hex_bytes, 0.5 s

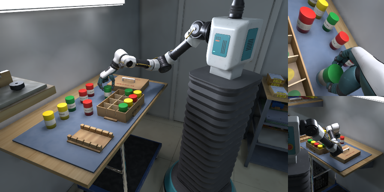R -232 519 1101, 0 100 0, -96 0 -26, 43, tips 15 16 124, 24 73 125, 6 74 126, -10 40 59, -21 41 53. Base. Camera 603, 0 46 89, 100 -1 0

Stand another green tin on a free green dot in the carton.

8337BC622800800800B4E8008008008008008008008008008008008007FD80C7EA800800800
